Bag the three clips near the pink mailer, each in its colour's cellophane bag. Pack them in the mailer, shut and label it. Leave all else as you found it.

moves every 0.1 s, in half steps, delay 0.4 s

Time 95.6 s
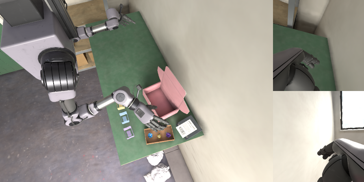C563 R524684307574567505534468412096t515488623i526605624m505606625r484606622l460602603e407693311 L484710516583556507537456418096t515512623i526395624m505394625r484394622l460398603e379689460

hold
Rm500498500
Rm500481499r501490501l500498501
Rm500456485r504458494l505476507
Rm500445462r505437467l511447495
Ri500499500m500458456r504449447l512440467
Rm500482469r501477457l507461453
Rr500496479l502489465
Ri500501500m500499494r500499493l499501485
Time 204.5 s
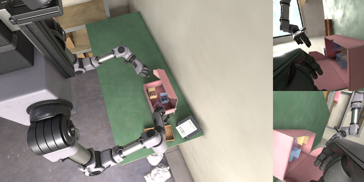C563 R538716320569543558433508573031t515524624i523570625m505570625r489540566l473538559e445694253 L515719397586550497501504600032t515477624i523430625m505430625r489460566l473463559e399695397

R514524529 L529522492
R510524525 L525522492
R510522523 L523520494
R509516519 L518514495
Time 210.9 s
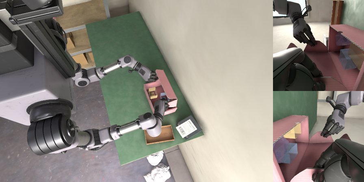C563 R541723337577553536468482593000t515539624i521552624m505552626r488542556l472540551e436696280 L526723386584553512475517595000t515462624i521450625m505449625r488457556l472460551e407696374

R488520499507498482500 L487520489501492480500
R482524495507498482500 L483526489501496480500
R484520495507498484500 L484522493501500484500
R488520495507498484500 L486520499503502486500
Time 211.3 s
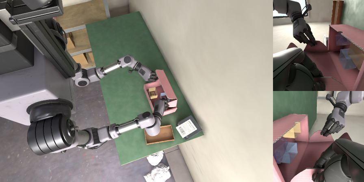C563 R541723337578552535470482594000t515539624i521552624m505552626r488543555l472540551e435696282 L526723386584552512475517595000t515462624i521450625m505449625r488457556l472460551e407696374

R486522493505496484500 L486524499505504486500
R489522491503492486500 L486524501507508486500
R491524489501488486500 L486524505509512487500
R493522489499486486500 L488522505509514489500
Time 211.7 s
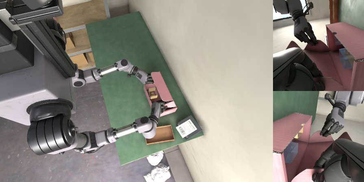C563 R538727336583540538466482592000t515539624i521552624m505552626r488543555l472540551e431697277 L523727385590540515475519595000t515462624i521450625m505449625r488457556l472460551e401697373

R495518490497488486500 L492518505509512491500
R497514492497492490500 L494514506506508494500
R498510494498494494500 L496512504504506496500
Rt503517494i499494498m500486492
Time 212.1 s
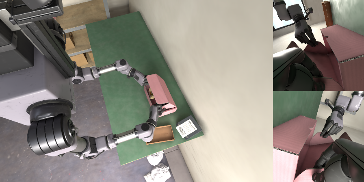C563 R536732334585530544458484590000t515539624i521552624m505552626r488543555l472540551e431697271 L520732385595530511483516597000t515462624i521450625m505449625r488457556l472460551e397697379

R500502500
L500502500
L500502500500500500500
hold
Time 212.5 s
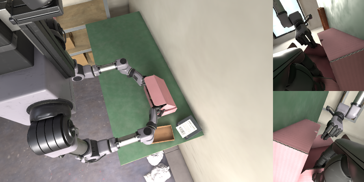C563 R535734333584524549452489587000t515539624i521552624m505552626r488543555l472540551e434697267 L519734385597525507490512599000t514462624i521450625m505449625r488457556l472460551e397697384

hold
Lt503487495i499509496m500507496
L498500498t501495499i500503499m500503499
Lt500501500i500499500m500499500
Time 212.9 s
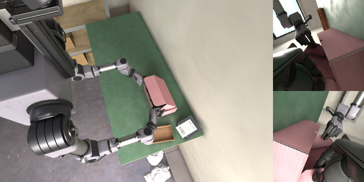C563 R535734333584524549452489587000t515539624i521552625m505552626r488543555l472540551e434697266 L519734385597524507490511599000t514462624i521450625m505449625r488457556l472460551e397696384

L496500498
L486498499i500499500m500499500
L472494498t501500500i500499500m500499500
L458488499498500502500t501502500i500497500m500497500
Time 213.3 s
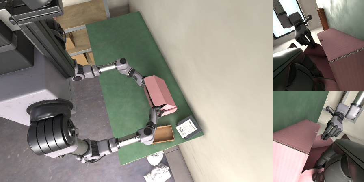C563 R535734333584524549452489587000t515539624i521552625m505552626r488543555l472540551e434697266 L519734385597524507490511599000t514463624i521450625m505448625r488457556l472460551e397697384

L450482500492498505500t500506500i501489501m500491500r500501503l500501502
L455478509479490517500t500509500i501485500m500487499r500501505l501502505
L467474518466484526500t500511500i502483498m500485498r500501505l501502506
Rm500485490 L480472525458480531500t500512500i502482497m500486497r500501505l500501505
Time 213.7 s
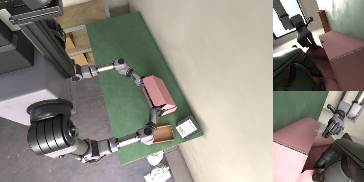C563 R536734333584524549452489587000t514539624i521552625m505552626r488543555l472540551e434697266 L514733385597525507490512599003t515465624i521448626m505446625r488457556l472460551e394696384

L490472531451478535500t500512500i502484496m500489496r500501505l500500504
L498472528449478537500t500512500i501487496m500493496r500501504
R502502496t503514494i499491496 L502468526449478537500t500512500i501489497m500498496r500501503
L507464521449476537500t500509500m500505498
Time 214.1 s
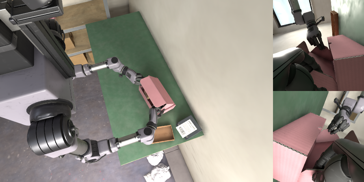C563 R535734333584524549452489587000t514540624i521552625m505553626r488543555l472540551e434697267 L506729387591541509478528593034t515475624i523428625m505424626r488458561l473462556e383695384

Rt502515493m500487494 L513460517449476537500t500505500i500498500m500512499
L519456513447476534500t500501500i499504504m500516500
Rt501510496 L523452512448474532500t500499500i499507504m500519500
Rm500481491 L525450510446472532500m500522500
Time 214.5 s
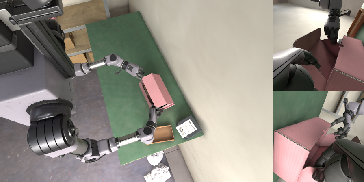C563 R535734334583524550452488587000t515544623i521557626m505555626r488543555l472540551e434697267 L505724392574567503453549573070t515489624i525410621m505398622r489460566l473462559e382694385

L527448510446472532500m500523499
Rt500503498m500478490 L527448514446470530500m500521498
L527452512446470532500m500518497
Rt501509496i499487495m500486493 L524466498447474534500m500497502
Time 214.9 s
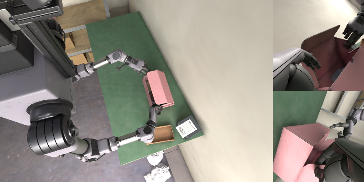C563 R535733335583523550451487586000t517552619i522565628m505562629r488543555l472540551e434697268 L508718392551585486427552545068t515492624i524413625m505404624r489460566l473462559e390696382

Ri499488496m500488494 L527472492447474536500m500491503
L525482484449476537500m500490502
L526490478451478537500
L524502470451478537500m500498500
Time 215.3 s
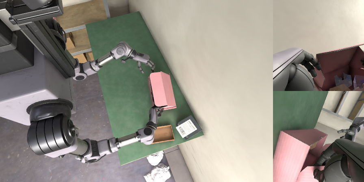C563 R535734333584524549452489587000t516547621i522560627m505556627r488543555l472540551e434697266 L513708392534585460409541510055t515491624i524415625m505426622r489460566l473462559e401696385

L521512461451478537500
L512522465462482527500
L506532470473486518500i500500501
L499534480486494505500
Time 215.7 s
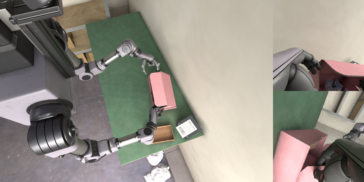C563 R535734333584524549452489587000t517548621i522560627m505556628r488543555l472540551e434697266 L518705387521573435402512482061t515491624i524415625m505416625r489460566l473462559e411696385

L495532492496498496500
L494524498m500499501
Rt500511495m500489495 L496518498502500496500
L498508498
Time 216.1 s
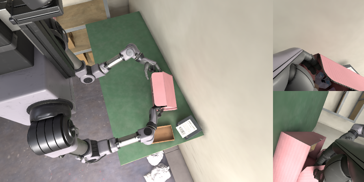C563 R535734333584524549452489587000t517548621i522560627m505556628r488543555l472540551e434697266 L521709380519557420405489470060t515491624i524415625m505416625r489460566l473462559e415696379

hold
hold
hold
Rt500506497i500494498m500494497 Lm500499500
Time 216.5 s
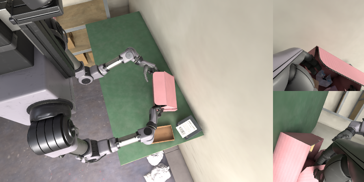C563 R536734333584524549452489587000t516548620i522560627m505556628r488543555l472540551e434697267 L520714379521557420405492469060t515491624i524416626m505416626r489460566l473462559e412696378

R498502498t500499500i500499500m500499500
R496500498i500501500m500501500
R494500498
R486498493t500499500i500500499m500501499
R477494486t500499500i500500499m500501499
R465490478t500494501i500504499m500504499 Lm500501500
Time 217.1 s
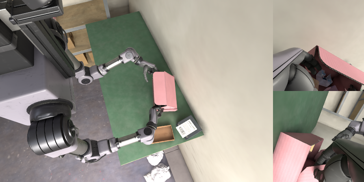C563 R535734333584524549452489587000t516548620i522561627m505557628r488543555l472540551e434697266 L520714379521557420405492469060t515491624i524416626m505415626r489460566l473462559e412696378

R458488469t499485502i501506499m500510498r500498505l500498504
R463486457504502506500t499479503i501507499m500511497r500499505l501497505
R476486448507508515500t499481502i501507499m500510498r500500506l501498506
R491488453512516529500t500484501i501508500m500508499r500499505l500499504
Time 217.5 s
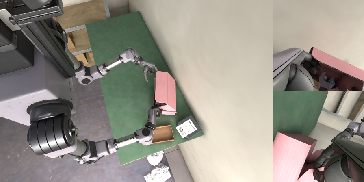C563 R533733332584525549452489587000t516545621i522562627m505560628r488543555l472540551e431696265 L520714379521557420405492470061t515491624i524416626m505415626r489460566l473462559e412696378

R501494464517522541500t500487501i501509500m500508500r500499505l500500503
R504496474521528550500t500487501i501510500m500509500r500498504
R505498480522530552500t500488500i501510500m500510500l500500501
R505498484524530554500t500488500i501511500m500511500
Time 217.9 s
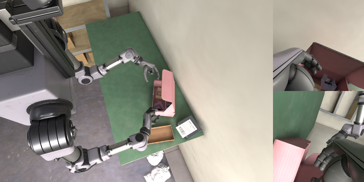C563 R525731323584528547456484588029t515526624i523570625m505570625r488542561l473538556e423694255 L520714379521557420405492470060t515491624i524416626m505416626r489460566l473462559e412696378

R507498486522530554500t500493500
R509498487522530556500t500497500
R509500491522530554500
R513502493522530554500t500501500
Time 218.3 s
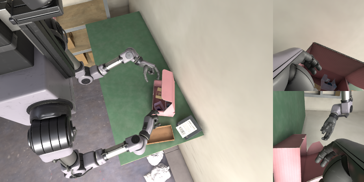C563 R525731316577552537483460590056t515511625i524581625m505581625r489540566l473538559e420693251 L520714379521557420405492470060t515491624i524416626m505416626r489460566l473462559e412696378

R514502499522530554500
R518504507522530554500
R521506514522530554500
R525506520522530556500
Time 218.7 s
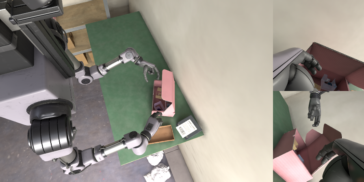C563 R526731313559574533522446581070t515504624i524589625m505589625r489540566l473538559e418694256 L520714379521557420405492470060t515491624i524416626m505416626r489460566l473462559e412696378

R526506524522530556500
R526508526522532556500
R524508526522530554500
R524508526522530554500
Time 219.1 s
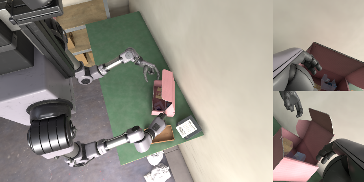C563 R529733314533587536560451563070t515504624i524589625m505589625r489540566l473538559e422695264 L520714379521557420405492469060t515491624i524416626m505416626r489460566l473462559e412696378

R526510524520528552500
R521508519517524543500
R513506513512516531500
R506504506507508517500
